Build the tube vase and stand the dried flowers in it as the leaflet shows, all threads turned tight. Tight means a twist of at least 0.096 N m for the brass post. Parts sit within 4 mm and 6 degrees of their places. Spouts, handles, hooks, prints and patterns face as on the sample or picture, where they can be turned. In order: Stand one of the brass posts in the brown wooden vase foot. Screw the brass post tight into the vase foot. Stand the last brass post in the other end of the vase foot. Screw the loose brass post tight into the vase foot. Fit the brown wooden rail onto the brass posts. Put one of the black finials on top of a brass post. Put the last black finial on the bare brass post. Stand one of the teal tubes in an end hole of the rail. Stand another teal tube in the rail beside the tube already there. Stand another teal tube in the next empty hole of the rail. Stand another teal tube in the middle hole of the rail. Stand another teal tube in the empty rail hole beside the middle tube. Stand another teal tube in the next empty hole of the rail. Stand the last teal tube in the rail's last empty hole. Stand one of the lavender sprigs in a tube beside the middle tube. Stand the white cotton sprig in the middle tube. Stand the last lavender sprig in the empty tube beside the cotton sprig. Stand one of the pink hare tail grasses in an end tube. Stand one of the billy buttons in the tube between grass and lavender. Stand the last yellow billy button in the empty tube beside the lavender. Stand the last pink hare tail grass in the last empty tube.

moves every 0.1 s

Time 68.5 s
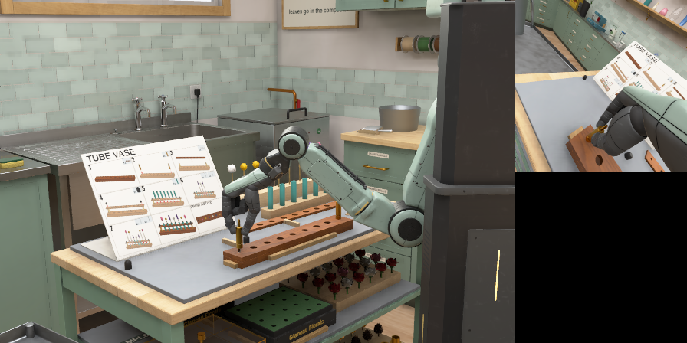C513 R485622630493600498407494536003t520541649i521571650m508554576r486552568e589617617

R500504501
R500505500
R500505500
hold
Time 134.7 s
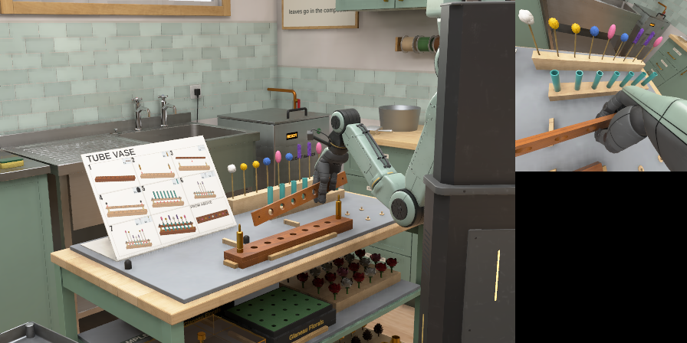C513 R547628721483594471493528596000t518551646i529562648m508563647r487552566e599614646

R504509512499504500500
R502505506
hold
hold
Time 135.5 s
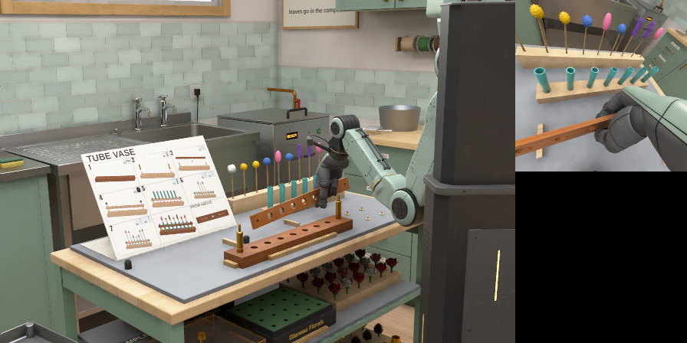C513 R548633724482594471496529596000t518551646i529562648m508563647r487552566e600614646

R500515500
R500511500
R500507500
R500506500
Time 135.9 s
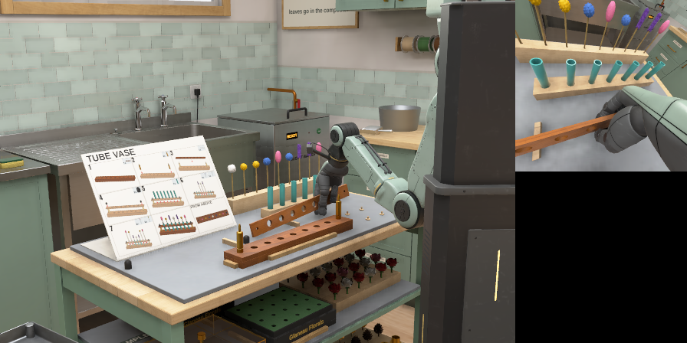C513 R547639724482594471496529596000t518551646i529562648m508563647r487552566e601615644

R500505500
R500503500
hold
hold
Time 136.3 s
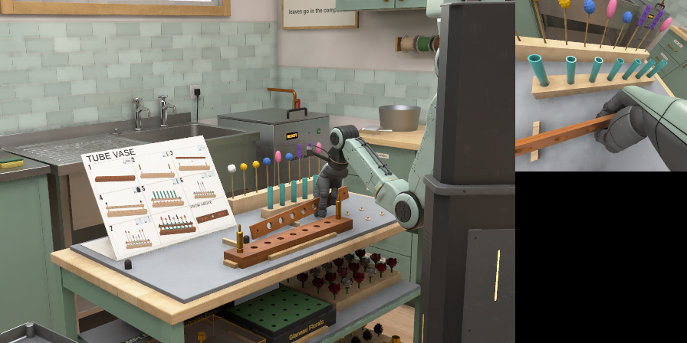C513 R547641724482594471496528596000t518551646i530562648m508563647r487552566e602615644

hold
Rt502506498i500498499m500496498
R501500500t501500500i500499500m500499500
Rt500499500i500501500m500501500
hold
Rt500499500i500501500m500501500
Ri500502500m500501500
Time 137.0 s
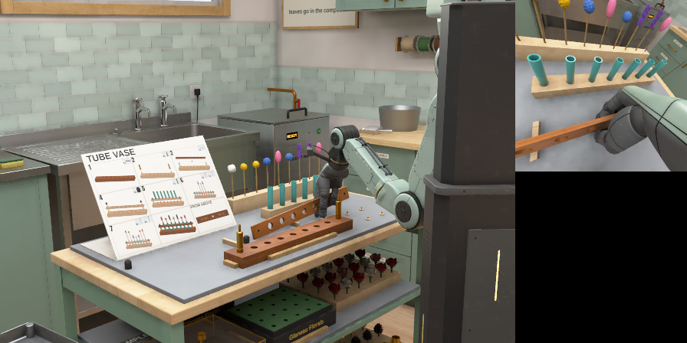C513 R548641724482594471496529596000t518549646i530563648m508565648r487552567e602615644

Rt501495500i500506500m500505500
Rt501486501i500512501m500512501r500499502
Rt501483502i501515502m500519502r500497509
Rt501483502i501516502m500523502r500495511
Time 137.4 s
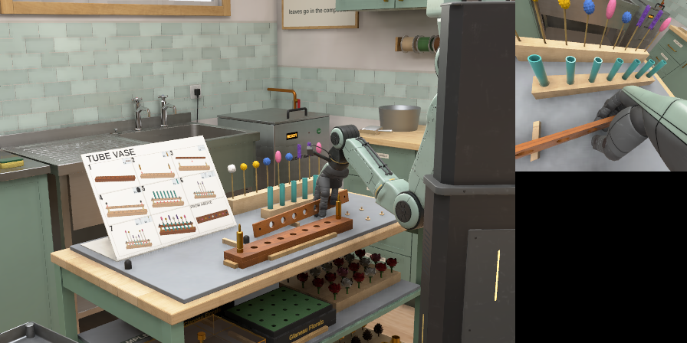C513 R548640724482594471496528596022t519535648i530576649m508575647r487550572e602615644

Rt501488501i501513501m500524502r500497509
Ri501511500m500522502r500500505
Ri500510500m500518503
Rm500516504
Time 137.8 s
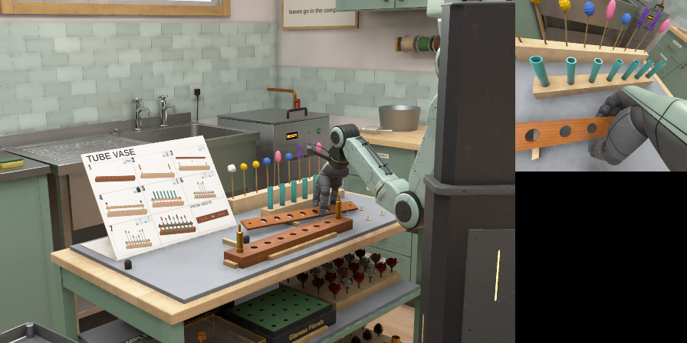C513 R548640724482594472496528596041t520526648i531586649m507587646r487548579e602615644

R500503501i500507501
Rm501515505
R500502502m501514505
R500502502i501503501m501514506
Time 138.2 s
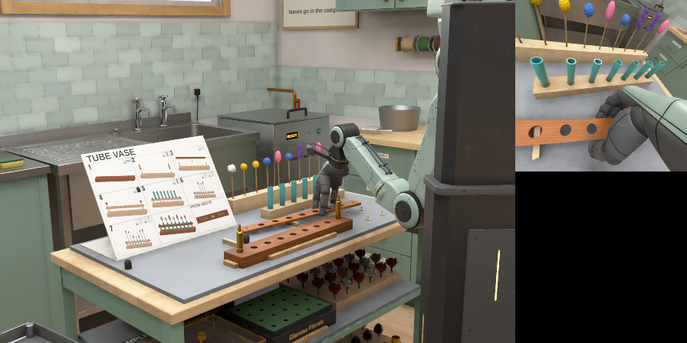C513 R548639724482594472496528596045t520525648i531591650m508588648r487548579e602615644

R500502502i501500500
R500501501i500496500m501513505
Ri500495500
R499503501500500500500
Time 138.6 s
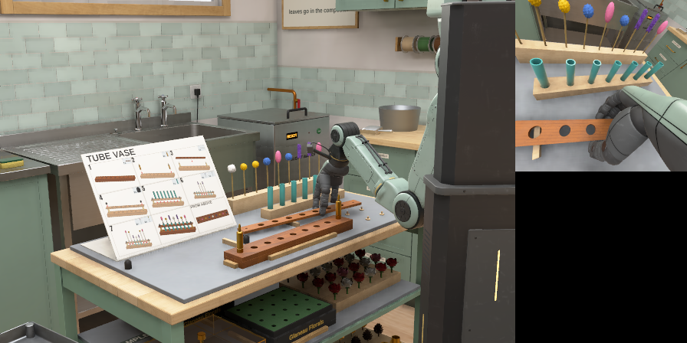C513 R548638724482594472497528596044t520525648i531588650m508589651r487548579e601615644

R499503501i500498500m501512503
hold
Rm501511503
hold
Rm501510503
R500503501500498500500t500496501i500504500m501514502
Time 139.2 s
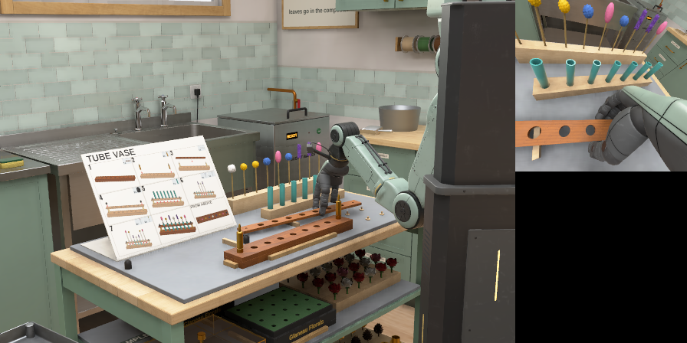C513 R548638724483594472496528596043t520525648i531587650m508588651r487548579e601615644

R500502501501496500500t500493501i500507500m501518501
R500502501503493499500t500494500m501519500
R501503501505490499500m501517500
R502504501507488499500
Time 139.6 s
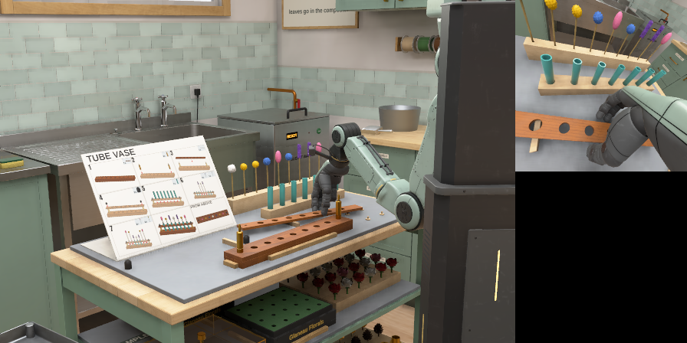C513 R548638724487596477485522597058t519519649i531593650m509599650r487548579e602616643

R502504501508486498500m500510501
R502504501508485498500m500507501
R502505501508485498500m500503500
R502504502508485498500m500501500
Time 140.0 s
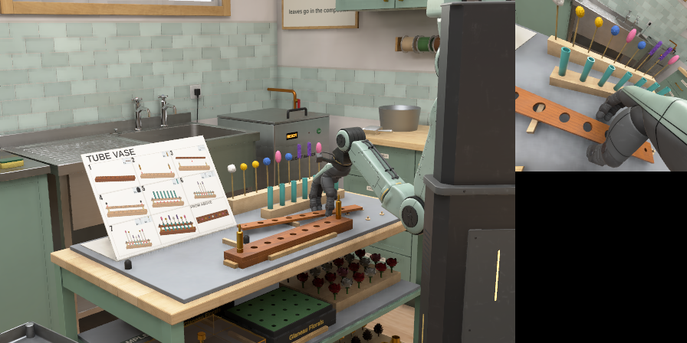C513 R550639725495599487465510593060t520519648i531593650m509602650r487548579e605617639

R502503502508486498500m500500501
R501503501507487499500m500498501
R501502501506489499500m499496500
R501502501505492499500m499496500
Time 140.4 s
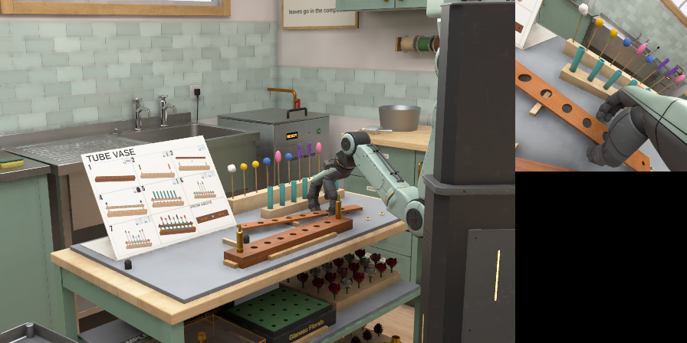C513 R550640726499600497448502586059t520519648i531593650m508599651r487548579e607618636

R501501501503494499500m500495499
Rm500496499
R500500500501499500500m500497499
Rm500498500
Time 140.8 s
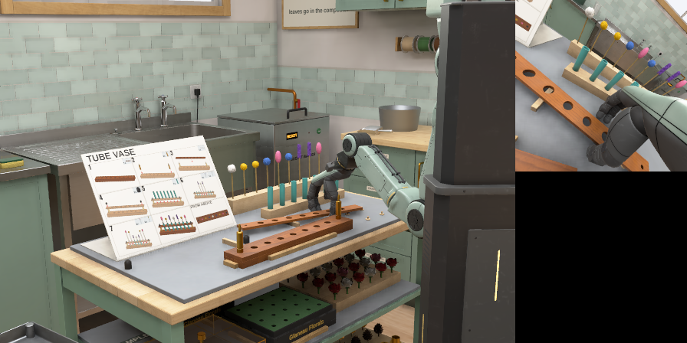C513 R551641726500600499445500583056t520518648i531593650m508595650r487548579e608619635

hold
hold
R492495495500501501500t500497500i500503500m500502500
R483489488501502502500
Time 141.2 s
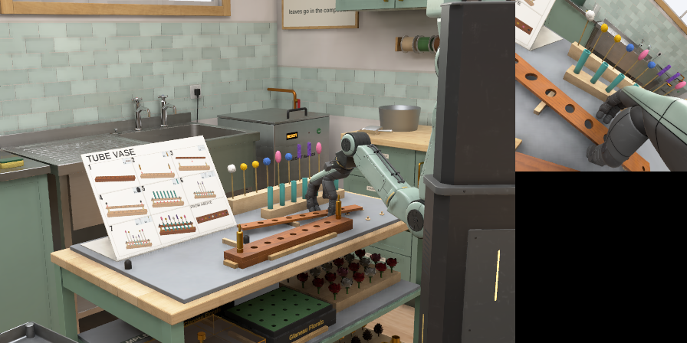C513 R548639725499600500446499584058t519517648i531595650m508595650r487548579e607619634

R475484483502503502500t500498500
R470482480503504502500m500501500
R471483481503503502500
R476488484502503502500
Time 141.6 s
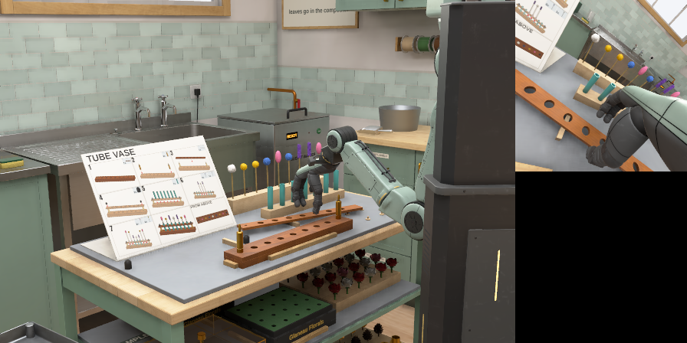C513 R535632717496600505450494586061t519516648i531596650m508596650r487548579e604619632

R485498490
R494507495
R498507498
hold
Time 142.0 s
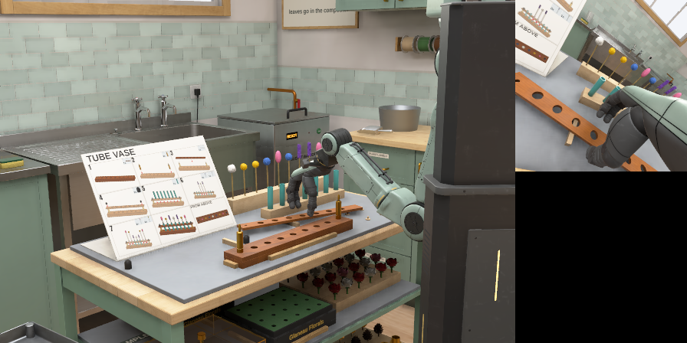C513 R533633715496600505451494587061t519516648i531596650m508596650r487548579e604619631

hold
hold
R500505501t500504500i500496500m500496500
R500511501500500499500t500505500i500495500m500495500
R500512501t500505500i500494500m500495500
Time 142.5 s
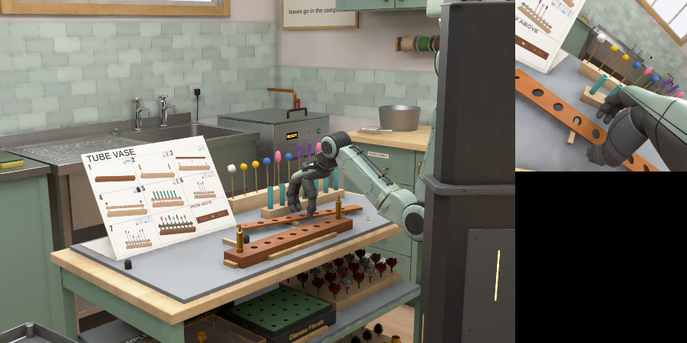C513 R532636715496600505451494587053t520520648i531592650m508592650r487548579e604619631

R500510500t500504500i500494500m500495500
R500508500t500504500i500494500m500495500
R500505500i500494500m500495500
R500502500t500503500i500494500m500495500
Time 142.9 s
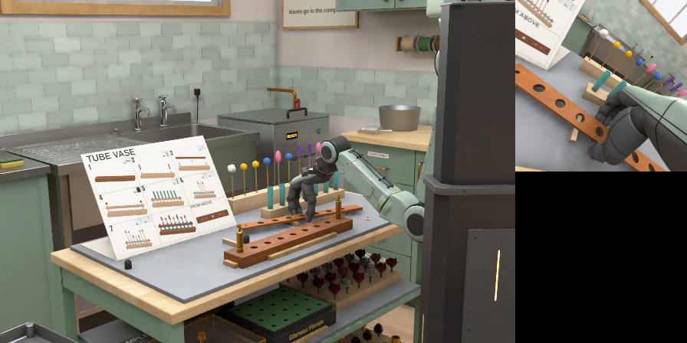C513 R532639715496600505451494587043t520524648i531585650m508586650r487548579e605619630

Rt500504500i500494500m500495500
Ri500494500m500495500
Rt500499500i499498500m500495500
Rm500495500
